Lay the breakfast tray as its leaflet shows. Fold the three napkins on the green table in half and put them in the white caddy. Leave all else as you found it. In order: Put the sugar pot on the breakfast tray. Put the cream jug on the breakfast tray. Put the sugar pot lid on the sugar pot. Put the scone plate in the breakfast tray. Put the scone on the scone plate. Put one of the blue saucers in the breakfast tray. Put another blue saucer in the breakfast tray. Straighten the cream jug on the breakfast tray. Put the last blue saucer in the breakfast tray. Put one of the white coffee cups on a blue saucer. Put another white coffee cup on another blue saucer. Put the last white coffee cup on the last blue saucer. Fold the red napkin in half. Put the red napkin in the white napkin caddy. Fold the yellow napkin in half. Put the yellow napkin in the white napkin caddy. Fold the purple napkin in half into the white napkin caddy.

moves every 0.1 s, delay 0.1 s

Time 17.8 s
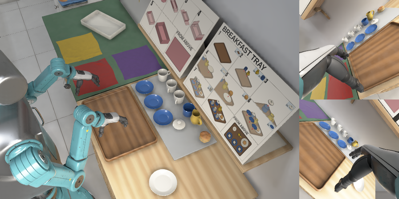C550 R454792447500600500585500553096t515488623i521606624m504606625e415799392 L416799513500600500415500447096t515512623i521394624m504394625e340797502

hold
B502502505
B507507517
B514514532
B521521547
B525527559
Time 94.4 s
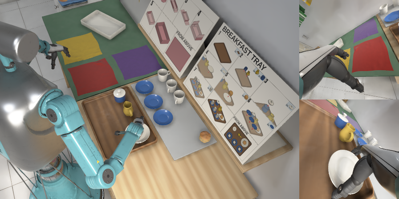C550 R478845477495600506521496598096t517473615i522620615m504619617e449785386 L372799564500600500444500417096t515512623i521394624m504394625e307798524

Rt499495495m500507494
hold
hold
hold
R500498500
R500496500
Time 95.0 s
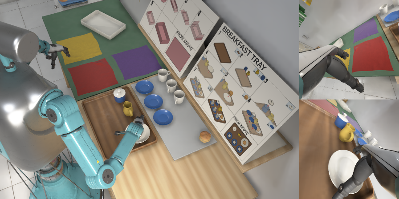C550 R478845477495600506521496598096t515467609i521627610m504627611e449785386 L372799564500600500444500417096t515512623i521394624m504394625e307798524

R500491500
R501487500
R502483500
R503482499
R503484499
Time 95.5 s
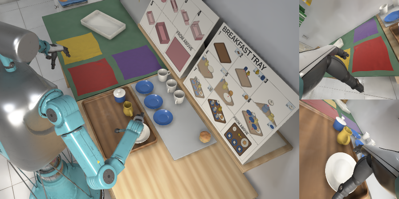C550 R479839477495600506521496598096t515467609i521627610m504627611e450783385 L372799564500600500444500417096t515512623i521394624m504394625e307798524

R502489499
hold
R500498500
hold
hold
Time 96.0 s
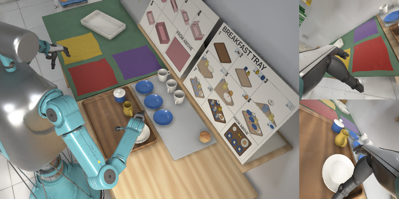C550 R479835476495600506521496598096t515467609i521627610m504627611e452781384 L372799564500600500444500417096t515512623i521394624m504394625e307798524

hold
R504500500500501499500t500506504i500493505m500495504
R508499499500502499500t500510508i500488509m500489509
R515497498499503498500t500511508i500487509m500489509
R522496498499505496500t500508505i500488508m500488508
R529495497499507494500t500505503i500488507m500487507
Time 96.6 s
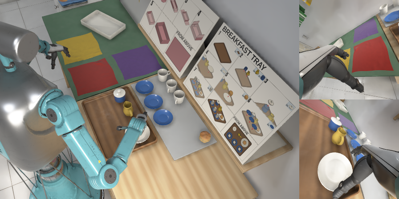C550 R484834476497600505524496597096t515477617i521615619m504617619e452781384 L372799564500600500444500417096t515512623i521394624m504394625e307798524

R533494497499508494500t500503502i500489506m500487505
R534494497499509494500t500503502i500487504m500488503
R535494497499509493500t500506503i500488502m500490501
R535494496499509493500t500508504i500494500m500495500
R534494496498508493500t500512504i500497500m500495500
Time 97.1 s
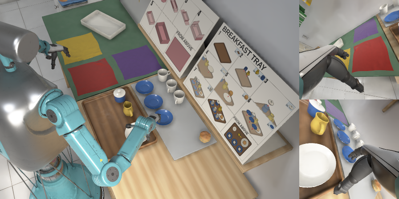C550 R500831474507600503536494593096t515483621i521598626m504600625e455781387 L372799564500600500444500417096t515512623i521394624m504394625e307798524

R534494497498508493500t500512503i500498500m500495500
R535494497498509493500t500509501
R535495497498509494500t500506500
R535496498498508494500t500504500
R535498499498507494500i500498500m500499500
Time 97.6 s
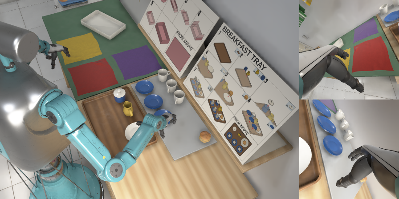C550 R520828472520598497551492586080t515499624i521594626m504593625e459782392 L372799564500600500444500417096t515512623i521394624m504394625e307798524

R535500499497507494500i500499500m499500500
R535501500497507494500t500504500m500499500
R536502500498507493500t500501500i500501500m500501500
R535503500498507493500
R535503500498507494500t500498500
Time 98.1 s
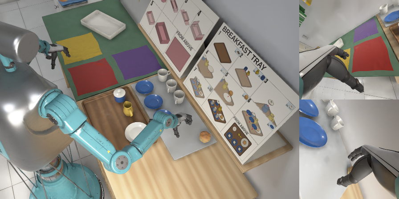C550 R539828472529595490560490579076t515502625i521593626m504593625e464783401 L372799564500600500444500417096t515512623i521394624m504394625e307798524

R535503500497506494500
R535504500497506494500
R533506500497506495500
R530507500498505496500
R524511499499503497500
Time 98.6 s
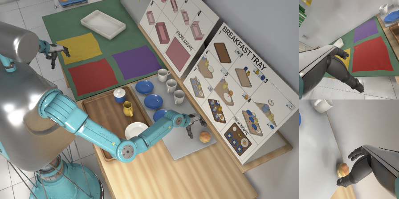C550 R557831472536592482568488573078t515500625i521593626m504594625e469782414 L372799564500600500444500417096t515512623i521394624m504394625e307798524

R519514499499502498500
R513516498
R509515499500500499500
R504514499
R502512499
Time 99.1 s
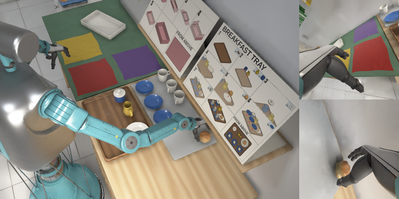C550 R565838471538590480569487571078t515500625i521593626m504594625e472780424 L372799564500600500444500417096t515512623i521394624m504394625e307798524

R501509499
R501505500
R500503500
R500501500
hold
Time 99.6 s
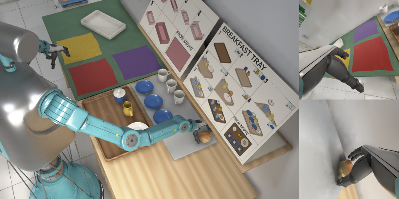C550 R565841471538590480569486571078t515500625i521593626m504594625e472780427 L372799564500600500444500417096t515512623i521394624m504394625e307798524

hold
Rt500505500i500496500m500494500
Rt500510500i500491500m500489500
Rt500511500i500490500m500488500
Rt500510500i500490500m500488500
Rt500510500i500490500m500494500
Rt500503500i500496500m500499500
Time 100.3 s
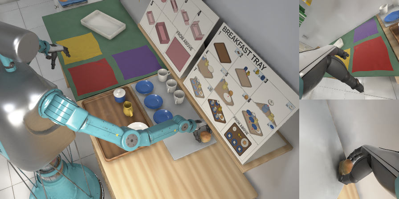C550 R565841471538590480569486571059t515510625i521584626m504583625e472780427 L372799564500600500444500417096t515512623i521394624m504394625e307798524

Rt500499500i500500499m500499500
Rt500503499i500498499m500497499
Rt500508499i500495499m500496499
Rt500510499i500494500m500496499
hold
Rt500511499i500493499m500494499
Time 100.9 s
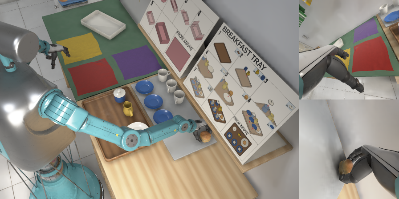C550 R565841471538590480569486571052t515512624i521579625m504579625e472780427 L372799564500600500444500417096t515512623i521394624m504394625e307798524

hold
Ri500493499m500494499
Rt501511499
hold
R499498500
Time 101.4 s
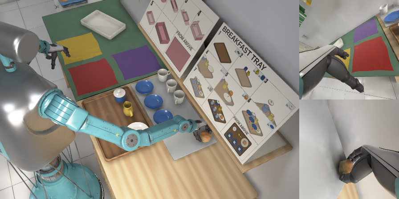C550 R565841471538590480569486571048t515514624i521576625m504577625e472780427 L372799564500600500444500417096t515512623i521394624m504394625e307798524

R498494500
R497489500
R494486500
R488484501500499500500t500511499i499494500m500495500
R480485501
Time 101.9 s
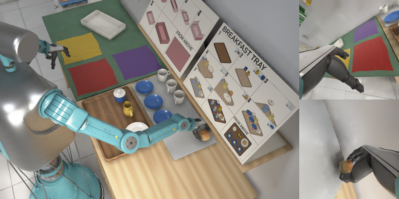C550 R564837471538590480569486571046t516515624i521575625m504576625e472781423 L372799564500600500444500417096t515512623i521394624m504394625e307798524

R471487502500498500500
R464491503500497500500
R460494503500497500500
R458496504500497501500
R457498504500497501500
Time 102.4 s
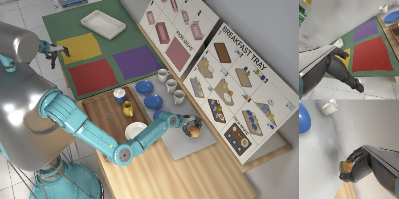C550 R551832472539590482566486573044t516516624i520575626m504575626e464786411 L372799564500600500444500417096t515512623i521394624m504394625e307798524

R457500504499497501500
R457501503499497501500
R458501504499497501500
R458501504499497501500t499509499
R457501504500497501500
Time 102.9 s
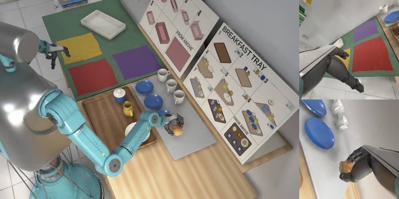C550 R528831473539590483562487577043t516517624i520574626m504575626e454791402 L372799564500600500444500417096t515512623i521394624m504394625e307798524

R457501503500497500500t499508499
R457501504499497500500t499507499i501496499
R457501504499497501500
R458501504499497501500t499506499i500497499
R458501503499497501500t499507499
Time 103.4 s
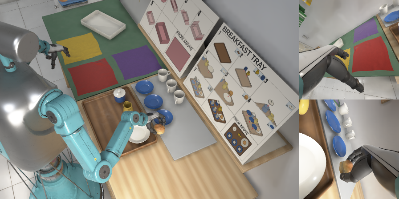C550 R504831476539591485558488581043t515516624i521574625m504575626e442795397 L372799564500600500444500417096t515512623i521394624m504394625e307798524

R458502503499497501500t500509499i500496500
R463504503t500510499m500496499
R469506503500498500500t500512498i500494499m500494498
R477510503t500511499
R483513502t500509499
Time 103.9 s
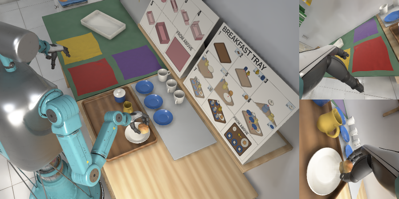C550 R484833477539591486554490583043t515517624i521574625m504575626e430797395 L372799564500600500444500417096t515512623i521394624m504394625e307798524

R489514501i500496500m501495499
R492513501
R495509500t500509499
R497506500t500508499
R499503500t500506499i499498499m500496499
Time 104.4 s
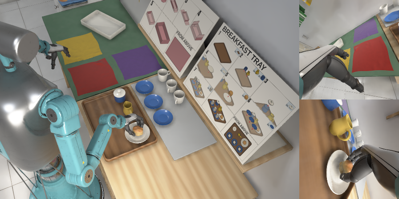C550 R478839478539591486554490584042t515516624i521573626m505574625e425798395 L372799564500600500444500417096t515512623i521394624m504394625e307798524

Rt500505499
Rt501504500i500499500m500497500
Rt501508500i500497500m500496500
Rt501512498i500495499m500495499
Rt500512498
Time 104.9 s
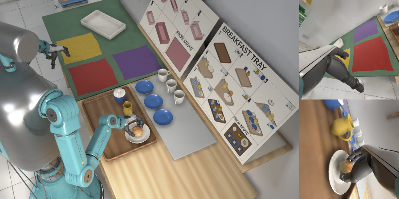C550 R478840478539591486554489584043t516516625i521574626m504574626e424798395 L372799564500600500444500417096t515512623i521394624m504394625e307798524

R500501500t500508499i500496500
Rt500506499i500497500m500496499
R500502500
R500502500t499505499i500498499
R500502500t499505500m500497499
